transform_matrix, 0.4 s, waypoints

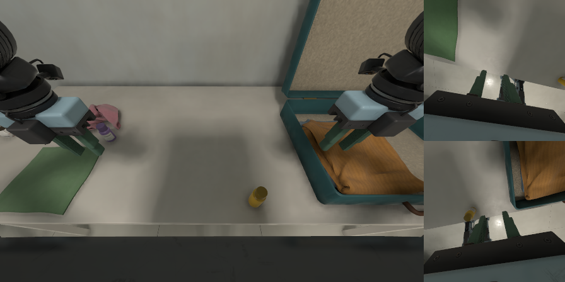R 383 -278 245, 0 0 -100, 0 -100 0, 35. L 373 276 240, 0 0 -100, 2 -100 0, 35. Base. Head 0 52. Camera 192 0 497, 62 0 -78, 0 -100 0
right matrix: 1.000 0.003 -0.001 0.383 0.003 -1.000 -0.003 -0.278 -0.001 0.003 -1.000 0.245; gripper: 0.035
left matrix: 1.000 0.018 0.004 0.373 0.018 -1.000 0.004 0.276 0.004 -0.004 -1.000 0.240; gripper: 0.035
base: 0.000 0.000 0.000
head: -0.001 0.899

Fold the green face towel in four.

right matrix: 1.000 0.003 -0.002 0.383 0.003 -1.000 -0.003 -0.278 -0.002 0.003 -1.000 0.245
base: -0.005 0.073 0.001
head: -0.001 0.897
